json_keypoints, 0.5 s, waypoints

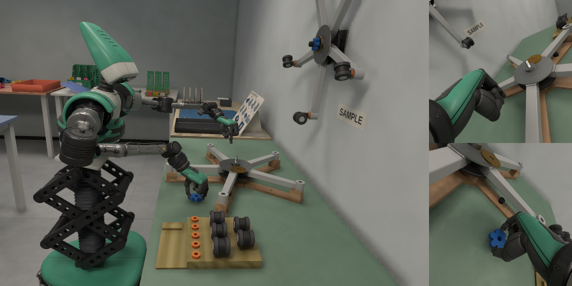R 492 -303 20, 0 0 -100, 100 -8 0, 23, tips 16 20 124, 15 71 125, 7 45 62, -10 43 55, -22 41 51. L 664 42 144, 23 -29 -93, -68 64 -37, 0, tips 21 -44 80, 18 -48 125, 6 -44 74, -10 -40 66, -22 -39 60. Base. Camera 451 -1355 590, 9 95 -31, 100 -7 6
{"right": {"points": [491.8, -303.2, 140.2, 470.0, -301.7, 20.3, 513.2, -305.0, 20.2], "thumb": [15.7, 19.9, 124.2], "index": [15.5, 71.2, 125.0], "middle": [6.6, 45.4, 62.4], "ring": [-10.2, 43.4, 55.5], "little": [-22.2, 41.5, 50.6]}, "left": {"points": [636.6, 77.7, 255.6, 656.9, 48.7, 140.5, 670.5, 36.0, 147.8], "thumb": [21.3, -43.8, 80.4], "index": [17.5, -47.8, 124.6], "middle": [6.0, -43.6, 74.2], "ring": [-9.7, -39.8, 66.4], "little": [-22.3, -39.1, 60.1]}, "base": [0.0, 0.0, 0.000]}

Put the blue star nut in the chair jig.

{"right": {"points": [491.9, -303.2, 134.8, 477.0, -302.2, 14.8, 506.5, -304.5, 14.8], "thumb": [15.7, 20.9, 124.2], "index": [15.5, 70.2, 125.0], "middle": [6.6, 45.0, 62.6], "ring": [-10.3, 43.6, 55.3], "little": [-21.7, 41.5, 51.0]}, "left": {"thumb": [20.7, -44.6, 80.5], "index": [17.5, -47.9, 124.8], "middle": [6.6, -43.9, 74.4], "ring": [-9.7, -40.2, 66.8], "little": [-22.1, -38.2, 60.3]}}
